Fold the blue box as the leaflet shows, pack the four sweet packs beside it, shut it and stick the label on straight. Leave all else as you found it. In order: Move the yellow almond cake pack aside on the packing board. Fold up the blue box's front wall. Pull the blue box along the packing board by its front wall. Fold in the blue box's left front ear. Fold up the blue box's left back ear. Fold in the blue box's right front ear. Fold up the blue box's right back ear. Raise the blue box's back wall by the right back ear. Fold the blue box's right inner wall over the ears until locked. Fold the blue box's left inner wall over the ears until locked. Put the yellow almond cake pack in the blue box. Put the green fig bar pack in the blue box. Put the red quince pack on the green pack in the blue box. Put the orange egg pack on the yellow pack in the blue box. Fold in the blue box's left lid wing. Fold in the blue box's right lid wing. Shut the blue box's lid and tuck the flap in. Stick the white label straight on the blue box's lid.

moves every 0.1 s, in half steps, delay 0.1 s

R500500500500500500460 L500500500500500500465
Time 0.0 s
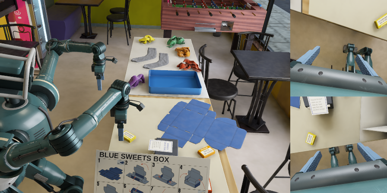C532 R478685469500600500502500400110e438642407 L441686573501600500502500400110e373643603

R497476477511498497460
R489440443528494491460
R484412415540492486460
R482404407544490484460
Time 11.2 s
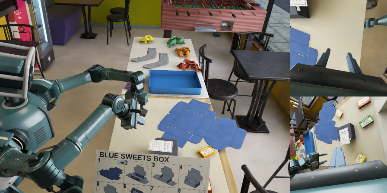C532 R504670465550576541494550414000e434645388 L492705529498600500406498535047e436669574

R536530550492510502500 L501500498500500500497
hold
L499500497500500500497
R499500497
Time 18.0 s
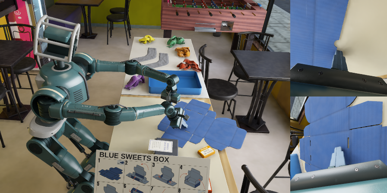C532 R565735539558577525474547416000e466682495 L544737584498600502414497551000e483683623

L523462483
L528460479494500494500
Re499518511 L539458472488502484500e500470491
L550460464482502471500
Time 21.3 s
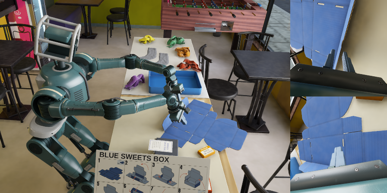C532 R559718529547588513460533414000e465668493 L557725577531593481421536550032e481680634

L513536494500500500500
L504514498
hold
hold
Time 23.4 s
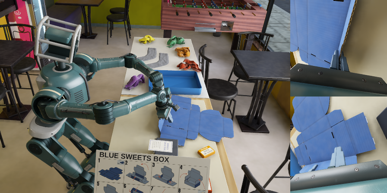C532 R537717529537591519466532412000e458663471 L533727575532594492408533522003e478679646

R438502499502492508500 L424500508
R440502500502492508500 L425502510502500504500
R441500499501492505500 L425500510502500504500
R439500498503492506500 L423500509501500505500
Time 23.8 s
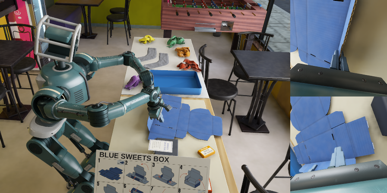C532 R526717529532592522470532410000e454661466 L519727577530595493408531522003e475679651

R439500498502492508500 L424500508
R441500499502490508500 L426502509500500504500
R440500500503490506500 L425500506
R440500500503492506500 L427500495502500504500
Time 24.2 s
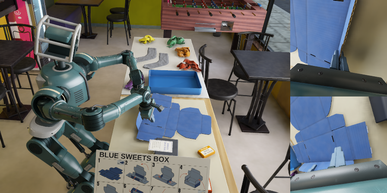C532 R514717529527593526474533409000e450661459 L503727579528596493407529522003e473679656

R440502500501492505500 L428502482502500504500
R441502499501492505500 L430508474501500505500
R439500498502490508500e478492478 L430514474
R439500498502490508500e478494478 L430516474500502504500
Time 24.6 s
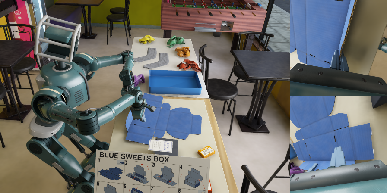C532 R500717529521593529479534408000e444661452 L487728576525597494406526521003e474680653

R443500500503492506500 L433516476501502503523
R463502500 L458510485
R487500499501498503500
L500502500501500503500
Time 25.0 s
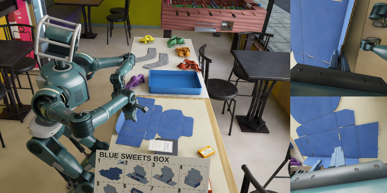C532 R490717529516593532482535408000e441661449 L475731572525597495406525522016e476681649

R502500501
hold
hold
hold
L497492501
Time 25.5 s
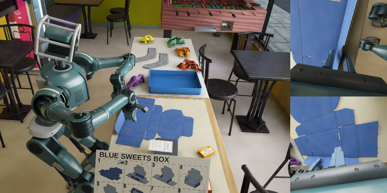C532 R490717529516594532482534408000e441661449 L476731572523597495405524522026e477681648

Re500500500 L487450502e500466500
L479414504e501444498
L484430504
L492472502
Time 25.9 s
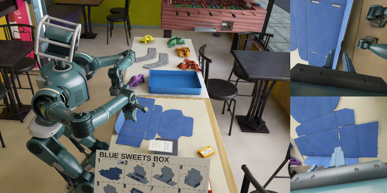C532 R490717529516594532482534408000e441661449 L473718572524597495405524522026e477673648

L500498500
hold
R500504504 L501502503500496500475
R507524532 L500502521494468506500
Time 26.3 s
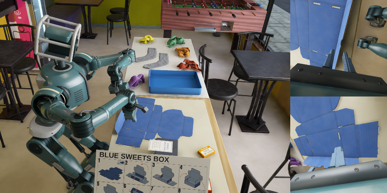C532 R490717529516594532482534408000e441661449 L472718572523597495405524521022e477673648

R514544561 L500502541490436513500
R515556578 L501500551488420516500
R516558573500498500500 L501500551488418516500
R511554553 L499500550490418517500
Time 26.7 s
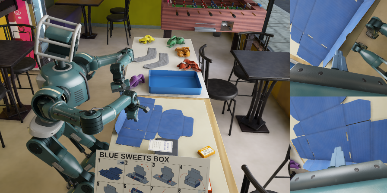C532 R494728543515594531482534408000e451664460 L473718582515599497406514470000e472675657

R506550529 L499502550490418517500
R503546511e511516513 L499500550488418516500
R501540503 L500500548488416516500
R499526502 L500502548488418516500
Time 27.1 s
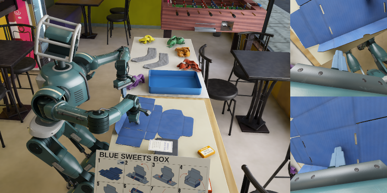C532 R494736546516594532483534408000e454668464 L472718592505600495438499422000e464677669

L502510545488422516500e444502553
L502536533492442514500
L505560519496466507500
L520568514498486499500
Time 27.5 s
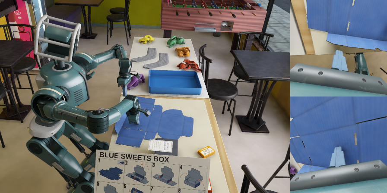C532 R494736546516593532483535408000e454668464 L473725599499599490476490403000e455679677

L539556513498496492500
L564532509496500486500
L581512495495500481500
L578502468496500479500
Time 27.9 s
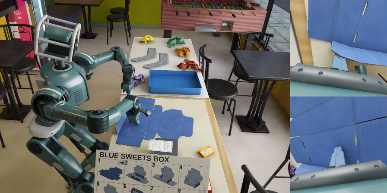C532 R494736546516593532483534408000e454668464 L482732601506599488478490403000e453682678

L560500440497500482500
L531500421
L503500419e557500440
L469500429
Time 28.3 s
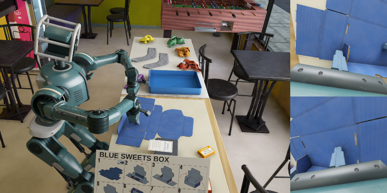C532 R494736546516593532483534408000e454668464 L491732588516598486477490403000e462684670

L446500446
L457502471498500499500
L485494489
L518458501
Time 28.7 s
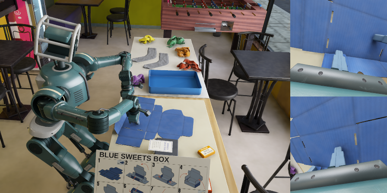C532 R494736546516593532483534408000e454668464 L483732579517598485477490403000e469684662

L543424509501500503500
L570432519504500509500
L592468529506500517500
L604502541508500518500
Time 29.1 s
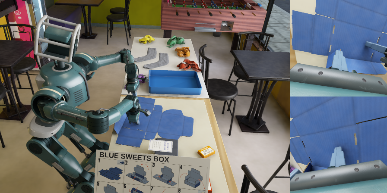C532 R494736546516593532483534408000e454668464 L493720581513598487477490403000e470679661

L603522549510500515500
L601534557510500510500e511500485
L598540563512500507500
L597540564511500504500
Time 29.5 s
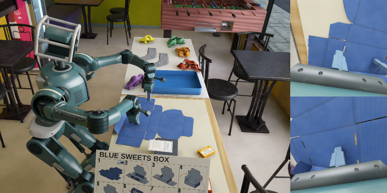C532 R494736546516593532483534408000e454669463 L516725593502600495478495403000e472680657

L592540561510500503500
L560528541508500502500
L525514517
hold
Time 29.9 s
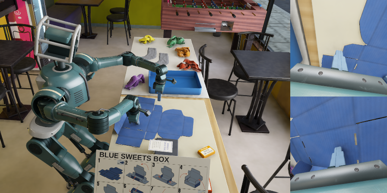C532 R494736546516593532483534408000e454669463 L529730602499600500478500402000e474681654

hold
hold
hold
L500500500
hold
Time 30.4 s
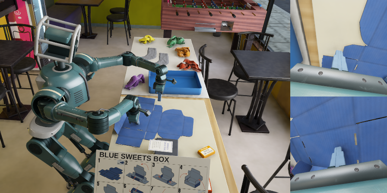C532 R494736546516593532483534408000e454669464 L529730602500600500478500402000e474681653

hold
L502502501
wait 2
R499526502 L500516500
R499528502 L501532498500498500500
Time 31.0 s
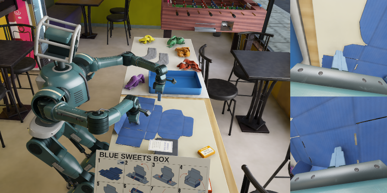C532 R494736546516593532483534408000e454669464 L529730602500600500478500402000e474681653

R499530502 L499540497502498501500
L500538496
L500524488
L498508483
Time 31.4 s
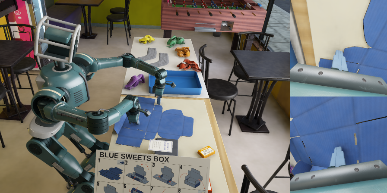C532 R494736546516593532483535408000e454669463 L528737601500600501479501402000e474684653

L497488480500500500500
L497472482
L497460473
L493458464e511478481
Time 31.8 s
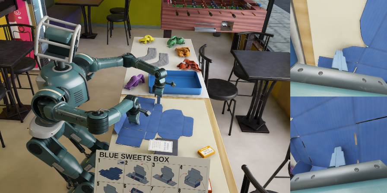C532 R494736546516593532483534408000e454669463 L528732599501600503480503402000e475682651

L490460446e512478475
L486466428494502503500e515484465
L486486411488504505500e516498461
L490512409485502505500e517508459
